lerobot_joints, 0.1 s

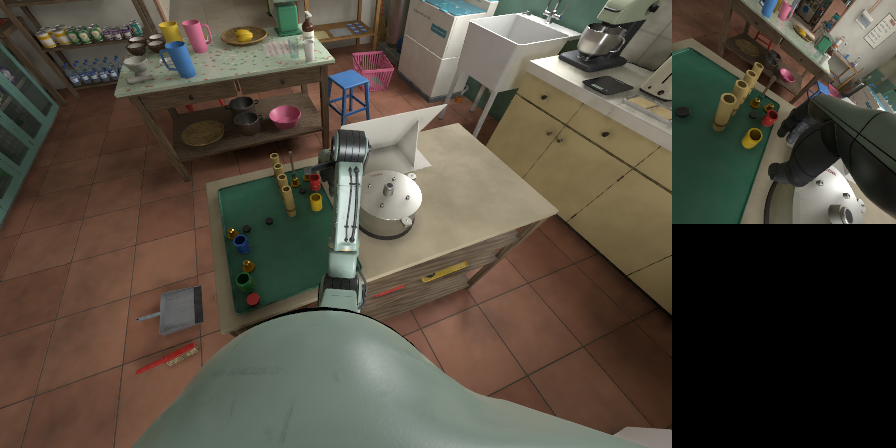R joints 14 31 110 12 -104 -12, 675 -87 966, 1 0 -100, 100 9 1, 48, tips 20 23 149, 31 90 150, 8 90 150, -13 49 79. Torso joints 573. Base. Head -9 54. Camera 102 -12 1544, 58 -10 -81, -16 -99 0
{"j1.pos": 13.9, "j2.pos": 30.6, "j3.pos": 109.7, "j4.pos": 11.7, "j5.pos": -104.2, "j6.pos": -12.3, "grip.pos": 42, "thumb_x.pos": 19.6, "thumb_y.pos": 22.7, "thumb_z.pos": 148.7, "index_x.pos": 31.1, "index_y.pos": 89.8, "index_z.pos": 150.2, "middle_x.pos": 8.0, "middle_y.pos": 90.0, "middle_z.pos": 149.9, "ring_x.pos": -13.5, "ring_y.pos": 48.5, "ring_z.pos": 79.5, "t1.pos": 572.9, "forward.pos": 0.0, "left.pos": 0.0, "turn_left.pos": 0.0, "pan.pos": -9.4, "tilt.pos": 54.0}

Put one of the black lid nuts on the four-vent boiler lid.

{"j1.pos": 8.5, "j2.pos": 30.6, "j3.pos": 110.9, "j4.pos": 9.7, "j5.pos": -105.0, "j6.pos": -9.9, "grip.pos": 42, "thumb_x.pos": 19.9, "thumb_y.pos": 22.7, "thumb_z.pos": 148.6, "index_x.pos": 31.0, "index_y.pos": 89.3, "index_z.pos": 149.5, "middle_x.pos": 7.9, "middle_y.pos": 90.1, "middle_z.pos": 149.9, "ring_x.pos": -13.5, "ring_y.pos": 48.5, "ring_z.pos": 79.6, "t1.pos": 572.9, "forward.pos": 0.0, "left.pos": 0.0, "turn_left.pos": 0.0, "pan.pos": -9.3, "tilt.pos": 54.0}
